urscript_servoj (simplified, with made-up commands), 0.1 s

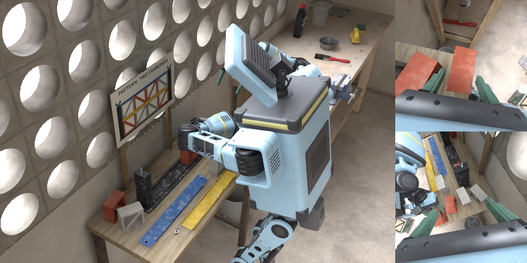R joints 60 67 -28 116 -73 87 -37, 401 -284 313, 10 56 -82, 99 -17 0, 110. L joints 88 -10 -107 100 -123 50 30, 238 -229 94, -1 -53 -85, -100 1 0, 71. Torso joints 493. Base. Camera -417 1314 1453, 41 -67 -62, -85 -53 1
right: servoj([1.0428, 1.1772, -0.4888, 2.0294, -1.2794, 1.5267, -0.6420])
right: rq_move(0)
left: servoj([1.5274, -0.1691, -1.8701, 1.7390, -2.1555, 0.8742, 0.5181])
left: rq_move(91)
set_torso([0.493])
set_base([0.000, 0.000, 0.0000])

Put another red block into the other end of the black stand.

left: servoj([1.5046, -0.1873, -1.8826, 1.7018, -2.1723, 0.8633, 0.5132])
